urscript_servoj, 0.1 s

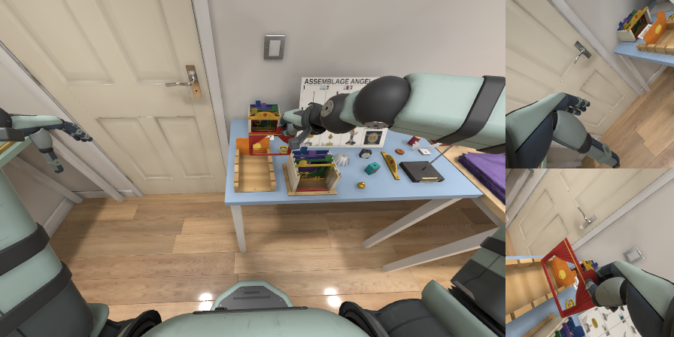R joints 148 37 54 117 45 2 -32, 519 -115 1039, 22 5 -97, 90 38 22, 0, tips 18 54 93, 18 64 107, 3 57 107, -8 27 57. L joints 155 -9 -73 106 -70 -23 -7, 421 401 1090, 0 0 -100, -100 0 0, 81, tips 13 10 103, 18 -89 104, 3 -89 105, -11 -90 102. Torso joints 634. Base. Camera 130 -1 1363, 64 -2 -77, -3 -100 0
servoj([2.5775, 0.6544, 0.9487, 2.0401, 0.7857, 0.0335, -0.5567]) # right
rq_move(255) # right
set_thumb([0.018, 0.054, 0.093]) # right
set_index([0.018, 0.064, 0.107]) # right
set_middle([0.003, 0.057, 0.107]) # right
set_ring([-0.008, 0.027, 0.057]) # right
servoj([2.7120, -0.1522, -1.2743, 1.8547, -1.2252, -0.4094, -0.1292]) # left
rq_move(0) # left
set_thumb([0.013, 0.010, 0.103]) # left
set_index([0.018, -0.089, 0.104]) # left
set_middle([0.003, -0.089, 0.105]) # left
set_ring([-0.011, -0.090, 0.102]) # left
set_torso([0.634])
set_base([0.000, 0.000, 0.0000])

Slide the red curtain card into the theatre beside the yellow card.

servoj([2.6495, 0.8433, 0.8926, 2.0957, 0.8135, -0.0088, -0.6945]) # right
set_thumb([0.018, 0.065, 0.083]) # right
set_index([0.018, 0.059, 0.106]) # right
set_middle([0.003, 0.052, 0.105]) # right
set_ring([-0.007, 0.027, 0.057]) # right
set_base([0.000, 0.000, 0.0001])
